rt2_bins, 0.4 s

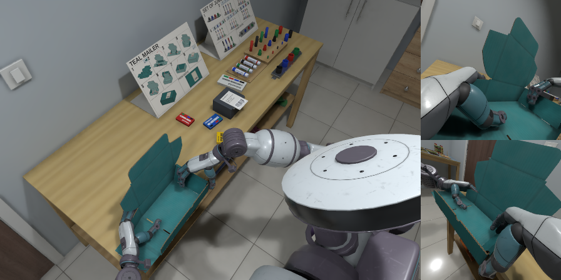R 564 -130 824, -5 21 -98, 84 54 8, 95, tips 21 0 153, 30 115 154, 6 115 154. L 631 86 796, 10 -90 -43, -93 7 -36, 65, tips 39 -20 152, 30 -105 154, 6 -105 154. Base. Camera 155 358 1920, 36 -50 -79, -80 -61 2

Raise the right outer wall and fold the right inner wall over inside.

0 134 124 122 120 122 174 147 130 153 127 128 112 128 128 119 127 128 128 128 128 128 128 93 128 128 128 128 128 128 128 128 128 128 128 128
